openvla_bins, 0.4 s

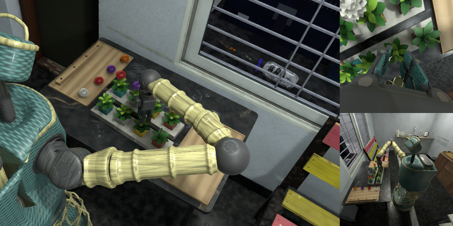R -113 12 1612, -15 61 78, 27 78 -56, 32. Base. Camera 1428, 15 -62 -77

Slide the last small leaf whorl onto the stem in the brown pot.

184 127 111 128 130 129 73 128 128 128
